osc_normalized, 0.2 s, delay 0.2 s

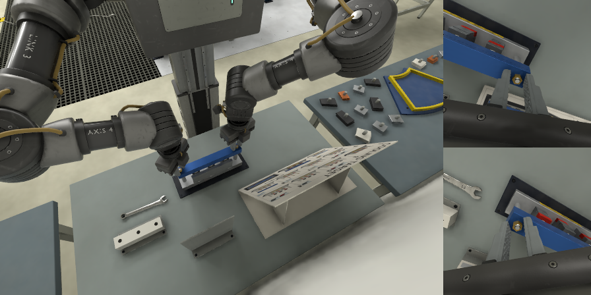R 343 -195 132, 0 0 -100, -72 70 0, 21. L 326 24 131, 0 0 -100, -27 96 0, 21. Base. Camera 675 -163 741, -50 19 -85, 37 93 -1

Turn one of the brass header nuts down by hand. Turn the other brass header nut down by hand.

[0.003, 0.000, 0.000, -0.001, -0.002, 0.684, 0.62, -0.001, -0.004, 0.001, 0.007, -0.009, 0.699, 0.62, 0.000, 0.000, 0.000]
